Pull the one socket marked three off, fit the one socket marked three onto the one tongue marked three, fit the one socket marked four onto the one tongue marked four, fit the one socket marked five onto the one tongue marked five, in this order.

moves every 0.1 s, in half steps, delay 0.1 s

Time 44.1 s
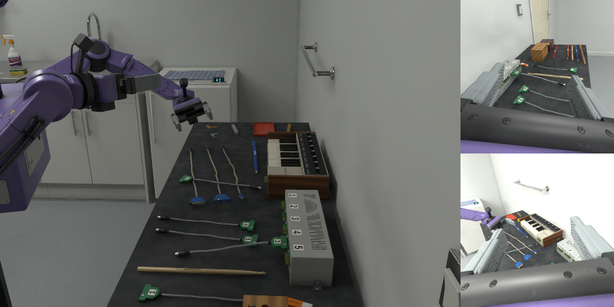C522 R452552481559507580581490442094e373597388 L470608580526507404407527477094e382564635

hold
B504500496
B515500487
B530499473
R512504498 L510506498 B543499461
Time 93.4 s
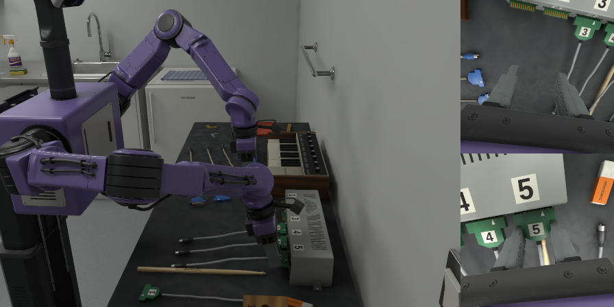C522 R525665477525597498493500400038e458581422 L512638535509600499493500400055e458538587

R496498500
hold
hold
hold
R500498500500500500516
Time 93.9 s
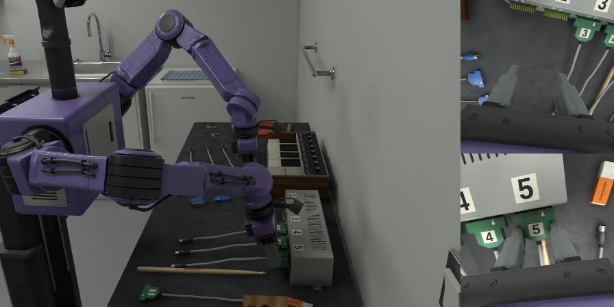C522 R525665477527596498493500400038e458580421 L512638535509600499493500400055e458538587

R500496500
R496478500
R490458502
R482436501
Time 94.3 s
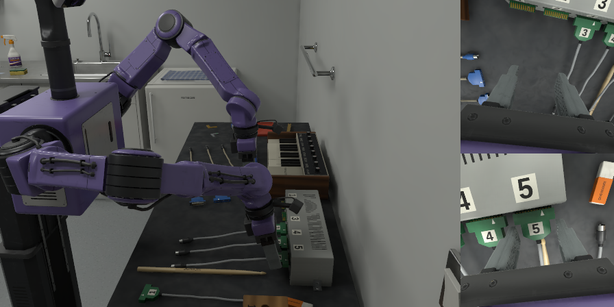C522 R525665477527596498493500400054e458580421 L512638535509600499493500400055e458538587

R478422501
R474408503
R470396503
R468388503
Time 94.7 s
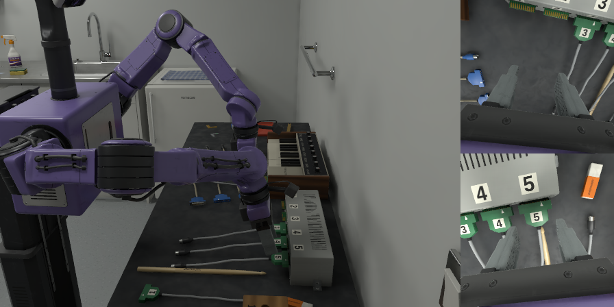C522 R522653478527596498493500400054e455574418 L512638535509600499493500400055e458538587

R470392503
R478420501
hold
hold
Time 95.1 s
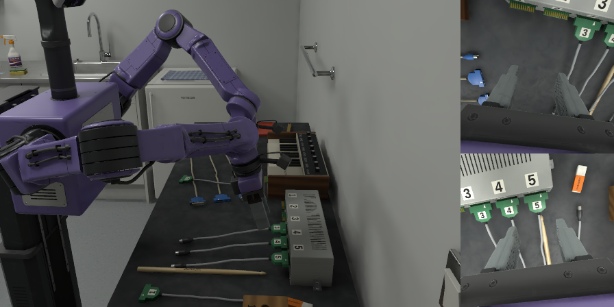C522 R518637478527596498493500400054e450565416 L512638535509600499493500400055e458538587

hold
hold
hold
hold
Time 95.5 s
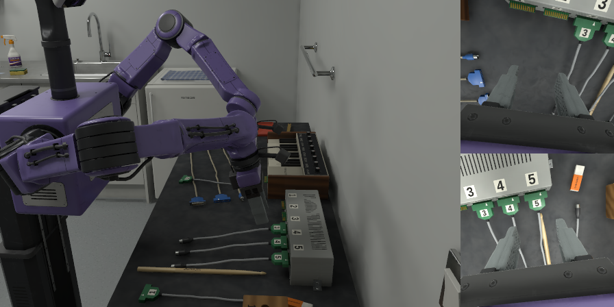C522 R517634478527596498493500400054e450564416 L512638535509600499493500400055e458538587

hold
hold
hold
hold
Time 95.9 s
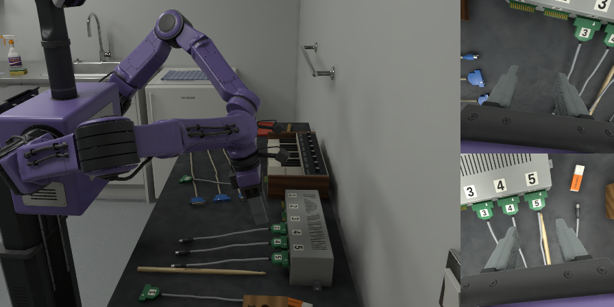C522 R517634478527596498493500400054e450564416 L512638535509600499493500400055e458538587

hold
hold
hold
hold
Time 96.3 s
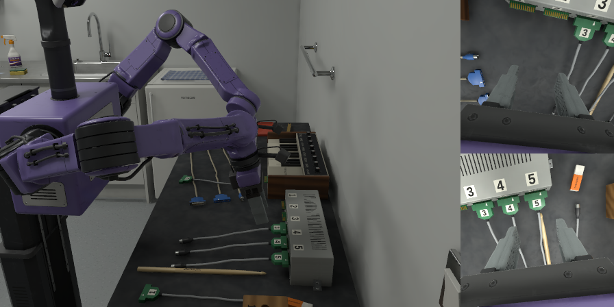C522 R517634478527596498493500400054e450564416 L512638535509600499493500400055e458538587

done
